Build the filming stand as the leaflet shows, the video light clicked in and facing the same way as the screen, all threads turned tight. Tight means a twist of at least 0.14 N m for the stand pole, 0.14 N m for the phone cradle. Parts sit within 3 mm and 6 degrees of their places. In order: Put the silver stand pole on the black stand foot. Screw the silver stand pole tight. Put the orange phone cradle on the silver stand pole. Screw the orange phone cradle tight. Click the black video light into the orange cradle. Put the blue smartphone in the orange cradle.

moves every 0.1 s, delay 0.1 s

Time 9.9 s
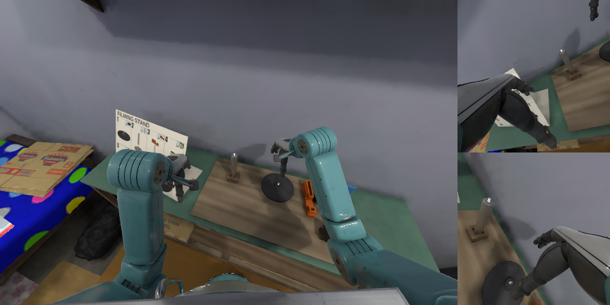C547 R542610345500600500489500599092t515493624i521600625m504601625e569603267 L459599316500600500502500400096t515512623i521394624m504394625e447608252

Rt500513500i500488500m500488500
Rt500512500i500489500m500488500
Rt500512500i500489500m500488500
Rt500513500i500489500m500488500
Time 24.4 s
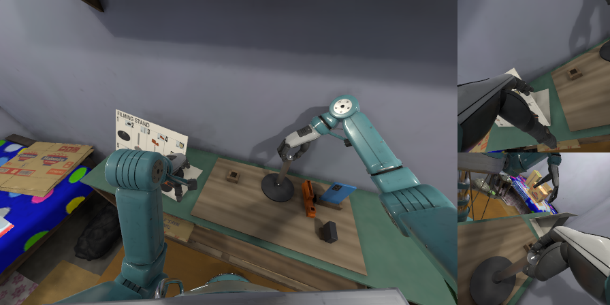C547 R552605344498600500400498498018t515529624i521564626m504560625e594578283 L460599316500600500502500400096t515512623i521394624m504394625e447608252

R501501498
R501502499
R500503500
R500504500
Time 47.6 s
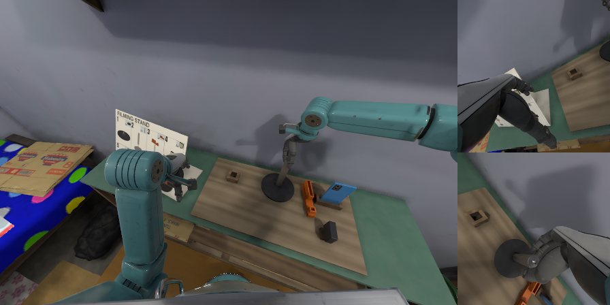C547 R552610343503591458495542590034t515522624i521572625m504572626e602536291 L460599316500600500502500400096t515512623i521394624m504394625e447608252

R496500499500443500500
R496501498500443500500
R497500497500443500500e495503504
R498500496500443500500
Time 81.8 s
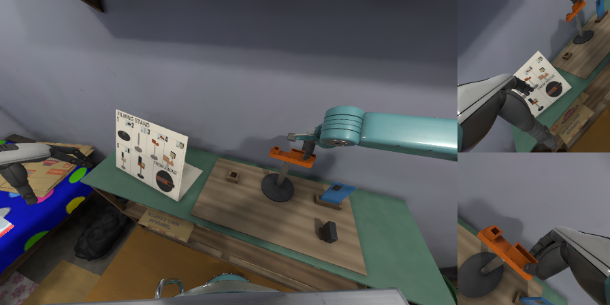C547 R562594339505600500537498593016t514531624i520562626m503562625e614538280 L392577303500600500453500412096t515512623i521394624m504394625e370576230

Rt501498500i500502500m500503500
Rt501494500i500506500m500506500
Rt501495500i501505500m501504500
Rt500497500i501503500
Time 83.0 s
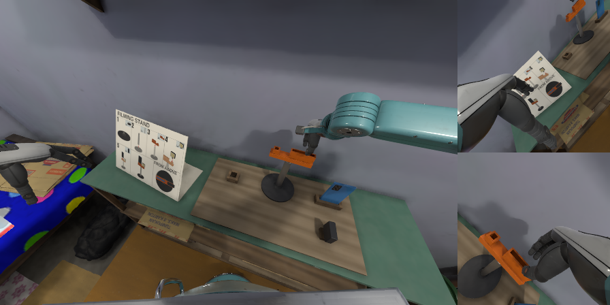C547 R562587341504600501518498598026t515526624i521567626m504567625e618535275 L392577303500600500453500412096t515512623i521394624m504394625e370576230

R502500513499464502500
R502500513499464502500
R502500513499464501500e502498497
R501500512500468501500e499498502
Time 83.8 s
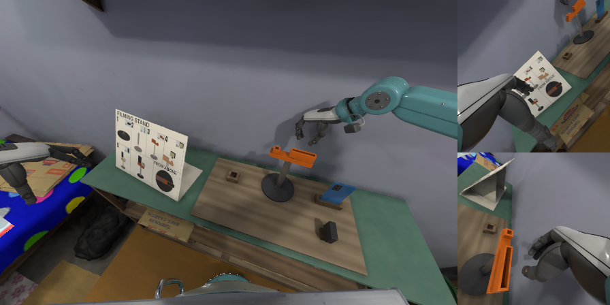C547 R563587350500600500437500577026t515526624i521567626m504567625e619536273 L392577302500600500453500412096t515512623i521394624m504394625e370576230

R500504501500498500500
hold
hold
hold
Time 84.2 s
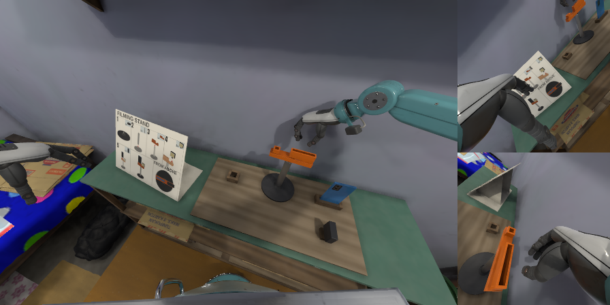C547 R563589351500600500434500576026t515526624i521567626m504567625e619537273 L392577302500600500453500412096t515512623i521394624m504394625e370576230

R500505499t500504500i500494499m500496500
R501509499
R501511499i500494500
R501509498t500503500i500496500m500496500
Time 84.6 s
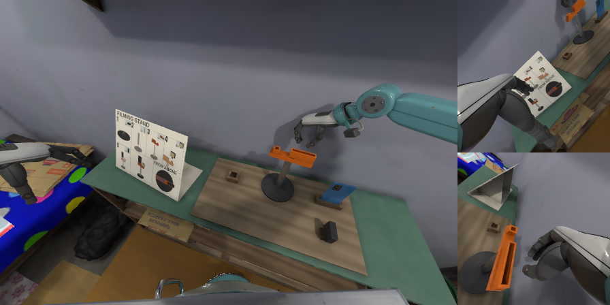C547 R563592350500600500434500576018t515530624i521562625m504564625e619538273 L392577302500600500453500412096t515512623i521394624m504394625e370576230

R504507490t500503500i500496500m500496500
R506504478t500503500i500495500m500496500
R501502464t500504500i500496500m500496500
R490500457t500504500i500495500m500496500
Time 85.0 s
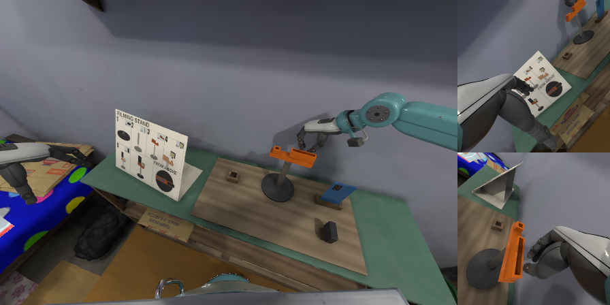C547 R564594342500600501435500576009t515534624i521557625m504559625e623538266 L392577302500600500453500412096t515512623i521394624m504394625e370576230

R473500462t500503500i500495500m500496500
R459500473t500504500i501494499m500496500e496497508
R453500495t500504500i500496500m500496500
R453501514m500497501
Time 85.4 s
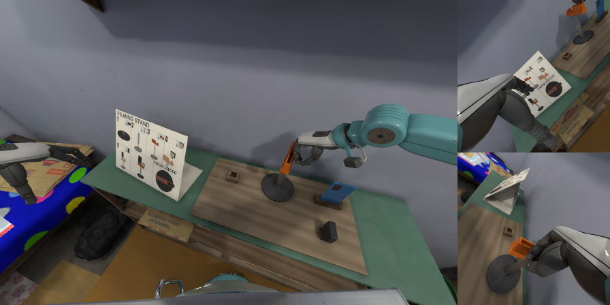C547 R550594331500600501435499576000t515538624i521552625m504553624e622538268 L392577303500600500453500412096t515512623i521394624m504394625e370576230

R464501533t500504500i500499500
R480500544t500504500
R502500547t500503499i500497499
R521500543t502515495i499489496m500495498
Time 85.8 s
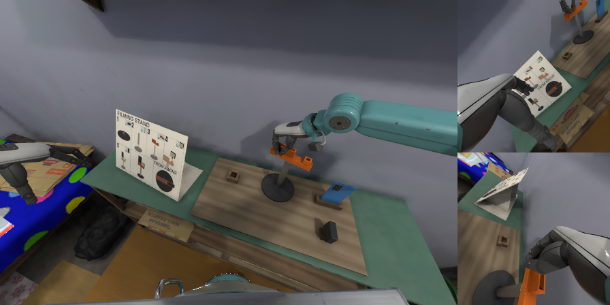C547 R541594347500600500434501576000t515541624i521552626m504550625e612539283 L392577302500600500453500412096t515512623i521394624m504394625e370576230

R538500529t502519492i498486494m500494497e502499498
R547500513t501511496i499492496m500497498e513498485
R548500491t500501499i500498499m500501500
R540500473t501500499
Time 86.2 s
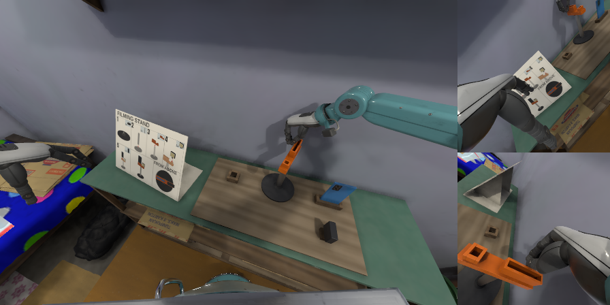C547 R558594353500600500434500576000t514543623i521551625m504549624e616539277 L392577302500600500453500412096t515512623i521394624m504394625e370576230

R524501459
R505500453
R484501455
R467501464t501508497i500493497m500498499
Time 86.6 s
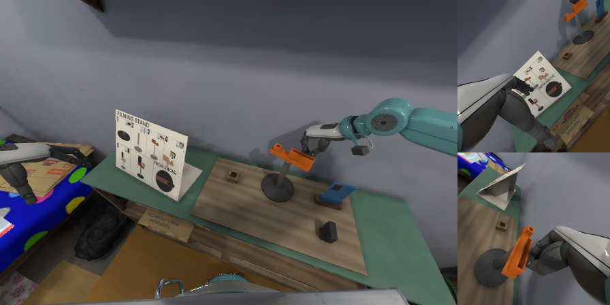C547 R562594335500600501435499576000t514541623i521551625m504550625e624539263 L392577302500600500453501412096t515512623i521394624m504394625e370576230

R456501483t503522491i499484493m501493497
R452500502t505534481i497476487m501489494e481499535
R457500522t506535480i498475486m501490494e474499543
R469500538t507534481e472499541
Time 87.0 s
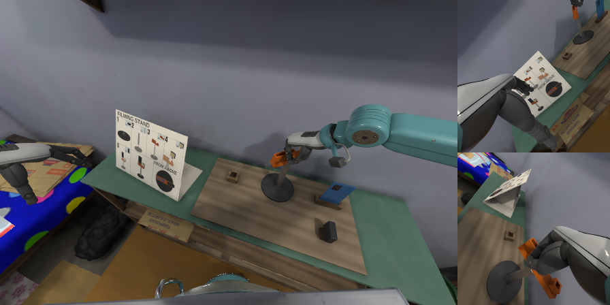C547 R543595335500600500435500576000t514545622i520550625m504547624e618539274 L392578303500600500453500412096t515512623i521394624m504394625e370576230

R489500546e476501531
R509500547t505528484i498478488m501492495e484500519
R529500538t504521489i498483492m501494497
R542500524t503513493i499488495m500497499
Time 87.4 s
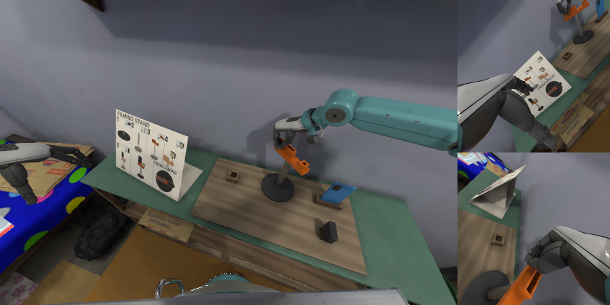C547 R545595353500600500434500575000t513546622i521550625m503547624e611539283 L392577302500600500453500412096t515512623i521394624m504394625e370576230

R548500503t502506496i501491497m500499500
R546500484t500498499i501497499m500502501
R534500466t499495501i499502501m500503501
R518501455
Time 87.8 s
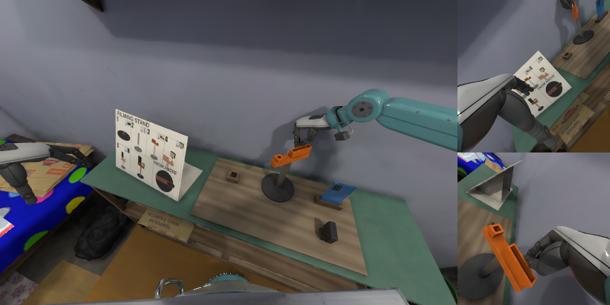C547 R563594348500600501434499576000t514543622i523549625m503549625e620540271 L392577302500600500453500412096t515512623i521394624m504394625e370576230

R496501453t500498500
R477500458t500499500i499499500
R461500472t502513495i498490496m501495498e497496506
R453501490t504527487i497481490m502490494
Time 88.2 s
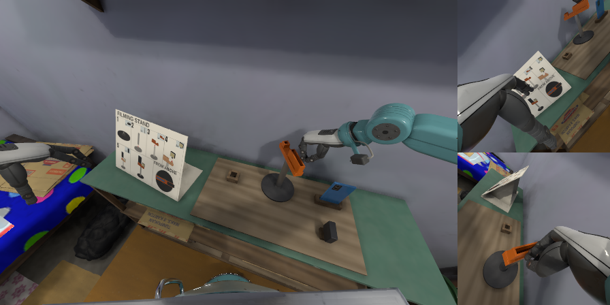C547 R556595331500600501435500576000t514542622i523549625m503550625e624539264 L392577302500600500453501412096t515512623i521394624m504394625e370576230

R453500512t505530484i497479488m502489494
R460501529t504521489i498486492m501494496
R478500542t503512494i501491496m501496498
R497500547t503504498i503497499m501498499
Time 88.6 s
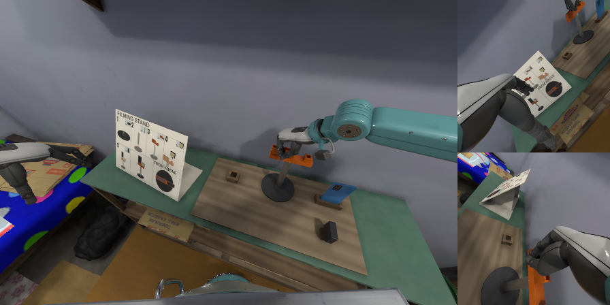C547 R540595341500600500435500576000t512547620i520548624m502549625e614539280 L392577302500600500453500412096t515512623i521394624m504394625e370576230

R518500544t501495501i503502502m501501501
R534500534t500493501i500504502
R546500515m500501501
R547500499t499496501i500499500
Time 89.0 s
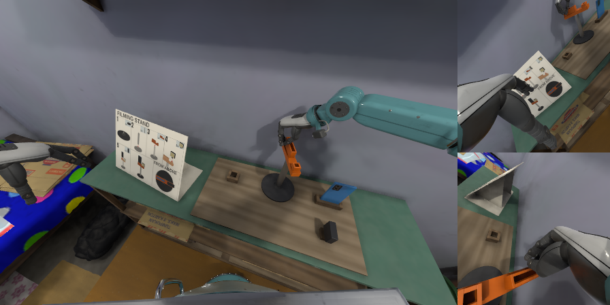C547 R552595355500600500434500575000t514543621i524552626m503550626e613540281 L392577302500600500453500412096t515512623i521394624m504394625e370576230

R531501494t500511496i498490496m500496498
R511500498t503526487i497481490m501491494
R500500500t505532482i496478487m502488492
Rt504523488i499485492m502491495
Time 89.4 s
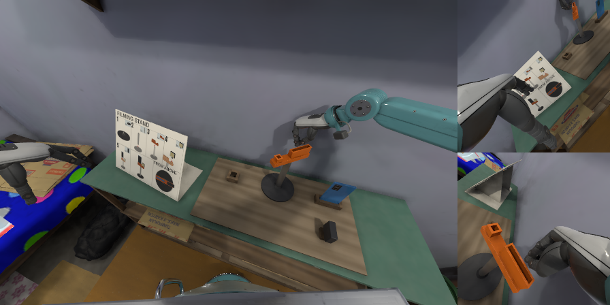C547 R560595353500600500434500576000t511547620i519545623m502550625e617541276 L392577302500600500453500412096t515512623i521394624m504394625e370576230

R502500497t504514493i502492496m502493497
R511500481t503507496i503497499m500495498e511494484
R517500464t502499500i503502502m501498500
R507500453t499492502i499506503m501500500
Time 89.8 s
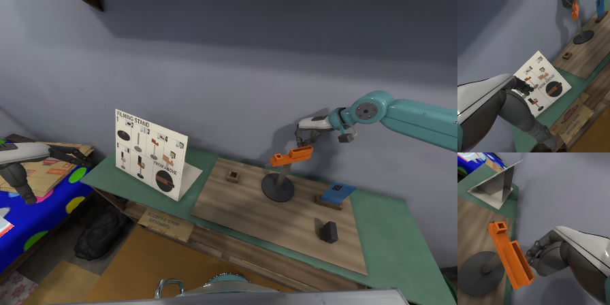C547 R564595346500600500435500576000t513548619i524544623m502550625e621539269 L392577302500600500453500412096t515512623i521394624m504394625e370576230

R490500452i500507503
R470501463
R457501479
R452500500t500504499i499496499m500498499
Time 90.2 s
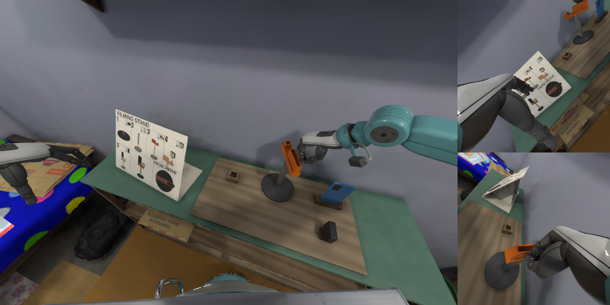C547 R554595331500600501435499576000t512541621i524551626m503550625e623540265 L392577302500600500453500412096t515512623i521394624m504394625e370576230

R454500517t502519492i497486494m501494497
R467501531t504530483i496478488m502489494
R482501537t502523488i496485492m501491495e478498530
R495500534t500512493i498496497m501493496
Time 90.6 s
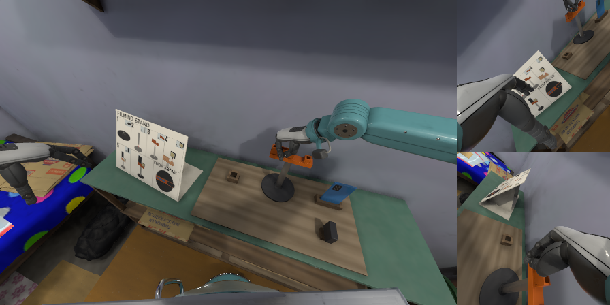C547 R540595341500600500435500576000t512549618i520542622m502550625e614540280 L392577302500600500453500412096t515512623i521394624m504394625e370576230

R503499527t500504498i501500500m502496498
R506500518t499496500i503504502m502498499
R506500511t498490503i501508504m502500501
R504500506t497491502i501507503m501499500
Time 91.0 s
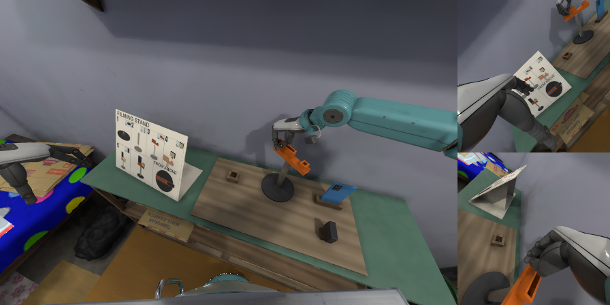C547 R541595350500600500434500576000t513547618i523545623m503551626e611540284 L392577302500600500453500412096t515512623i521394624m504394625e370576230

hold
hold
hold
Rt499504498i499495498m500497498
Rt501518492i497486494m501492496
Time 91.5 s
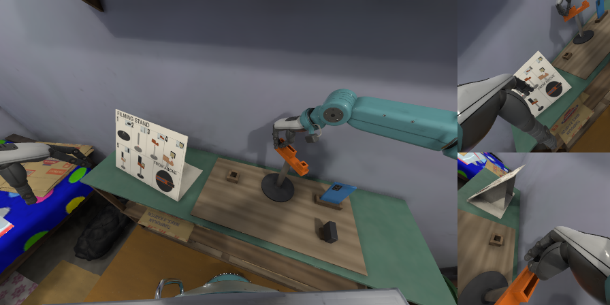C547 R542595351500600500435500576000t511541620i523549625m503550626e611540284 L392577302500600500453500412096t515512623i521394624m504394625e370576230

R500498500t501521489i497483491m501490494
R500493500t500509496i497496498m501500498
R500487500500499500500t499482503i501520505m500517501
R501485499500497500500t497464504i503542506m501528501
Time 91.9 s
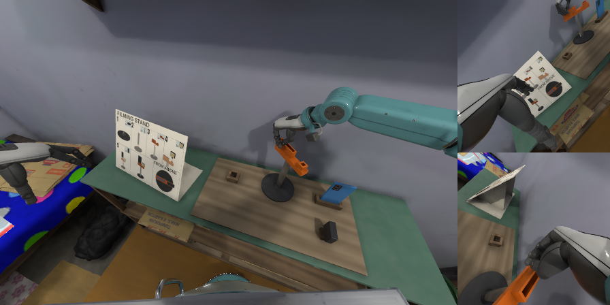C547 R541592351500600500434500575000t509546618i521543622m502554625e611539284 L392577302500600500453500412096t515512623i521394624m504394625e370576230

R504487497500495500500t496462504i503541505m501527501
R507491494500489500500t501475501i500524500m502518499
R510495491500483500500t502491500i499509498
R512498490500480500500t503498501
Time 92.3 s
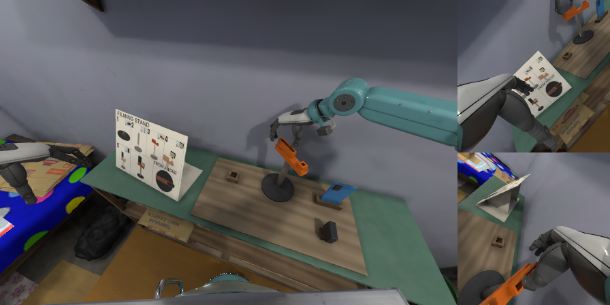C547 R544588348500600501423500564056t509510622i523581626m504581626e613538282 L392577302500600500453500412096t515512623i521394624m504394625e370576230

R512499490500479500500t502500501
R511500490499479500500t503501501i499501500
R512501490499479500500t504501501i499500500
R512503490500479500500
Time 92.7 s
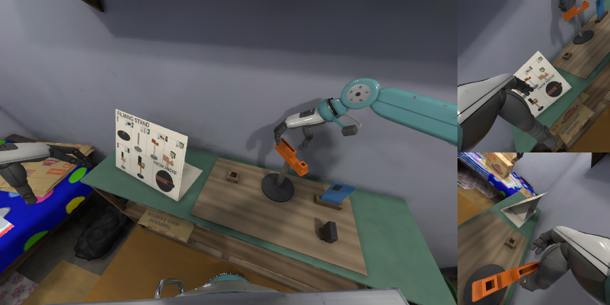C547 R549588344500600500407500538057t512510623i522583626m504582625e614540280 L392577302500600500453500412096t515512623i521394624m504394625e370576230

R510505491500481500500
R507510495500488499500e499501501
R503514498500495499500t501501500
R500515500
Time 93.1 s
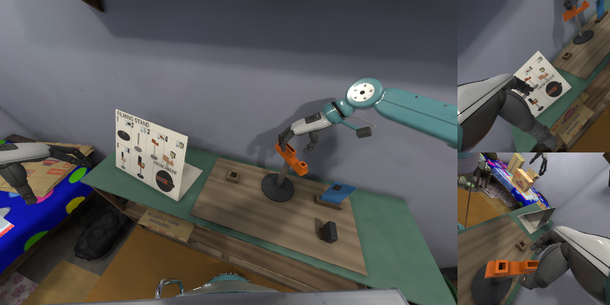C547 R552592341500600500402500520057t514510624i521583626m504582625e614542279 L392577302500600500453500412096t515512623i521394624m504394625e370576230

R500516499t501501501
R500516500
R500516500
R500514500t501500500
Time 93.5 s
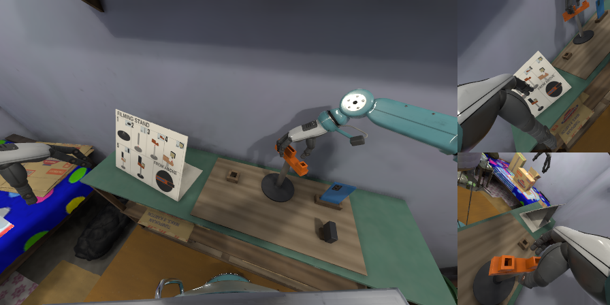C547 R552599341500600500402500520056t514511625i521583626m504582625e614544280 L392577302500600500453500412096t515512623i521394624m504394625e370576230

R500511500
R500507500
R500505500
hold
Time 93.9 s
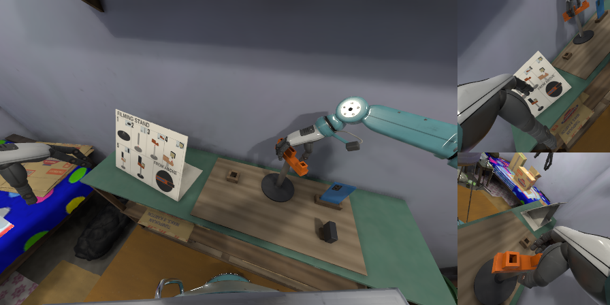C547 R552602341500600500402500520056t515511624i521583626m504582625e614546280 L392577302500600500453500412096t515512623i521394624m504394625e370576230

hold
hold
R499500500500508500500
R499500500500515500500
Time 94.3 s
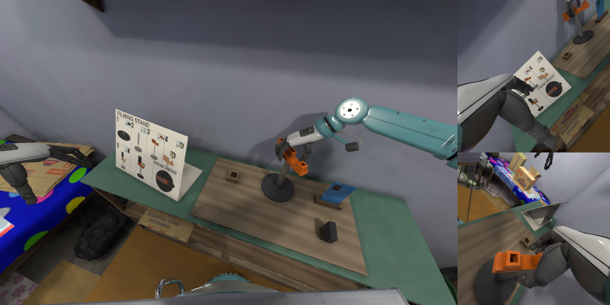C547 R552602341500600500403500524056t515511624i521583626m504582625e614546279 L392577302500600500453500412096t515512623i521394624m504394625e370576230

R500500500500519500500
R500500500500519500500
R499500501500519501500
R499499501500519501500e505493494
